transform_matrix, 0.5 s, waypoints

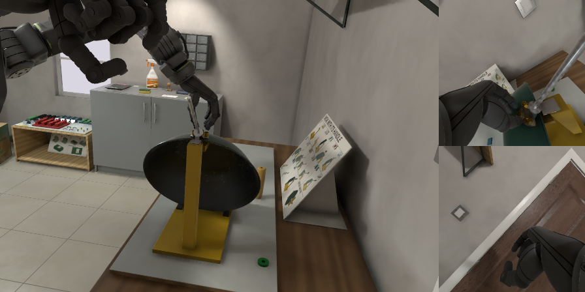R 602 -279 509, 64 0 -77, 77 0 64, 11, tips 14 23 91, 14 56 92, 5 36 62, -8 34 55, -17 33 50. L 566 213 324, 0 0 -100, -95 -31 0, 13, tips 12 -26 105, 18 -53 106, 3 -52 105, -10 -52 102, -23 -54 91. Base. Camera 701 -531 538, -11 94 -33, 99 15 8
right matrix: 0.003 0.769 0.639 0.602 1.000 0.000 -0.004 -0.279 -0.003 0.639 -0.769 0.509; gripper: 0.011; thumb: 0.014 0.023 0.091; index: 0.014 0.056 0.092; middle: 0.005 0.036 0.062; ring: -0.008 0.034 0.055; little: -0.017 0.033 0.050
left matrix: 0.307 -0.952 -0.003 0.566 -0.952 -0.307 -0.003 0.213 0.002 0.004 -1.000 0.324; gripper: 0.013; thumb: 0.012 -0.026 0.105; index: 0.018 -0.053 0.106; middle: 0.003 -0.052 0.105; ring: -0.010 -0.052 0.102; little: -0.023 -0.054 0.091
base: 0.000 0.000 0.000

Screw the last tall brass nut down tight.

right matrix: 0.002 0.769 0.639 0.602 1.000 0.000 -0.004 -0.279 -0.003 0.639 -0.769 0.509; index: 0.015 0.055 0.092; little: -0.018 0.033 0.050
left matrix: 0.388 -0.921 -0.004 0.566 -0.922 -0.388 -0.002 0.213 0.000 0.005 -1.000 0.324; index: 0.018 -0.052 0.106; middle: 0.003 -0.051 0.105
